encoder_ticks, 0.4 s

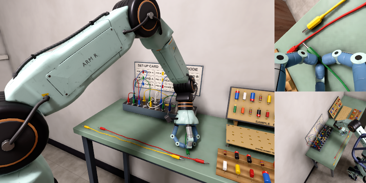R joints 9 43 88 -21 61 -33, 434 -162 6, -38 -28 -88, 70 53 -47, 11, tips 0 -14 132, 11 6 132, -11 6 132. Torso joints 231. Base. Camera -66 -344 428, 71 61 -34, 64 -76 -3
2154,2541,3044,1814,2748,1671,11,0,-14,132,11,6,132,-11,6,132,231,0,0,2048

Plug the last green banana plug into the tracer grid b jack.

2154,2539,3044,1814,2748,1670,16,0,-16,132,14,8,132,-15,8,133,231,0,0,2048
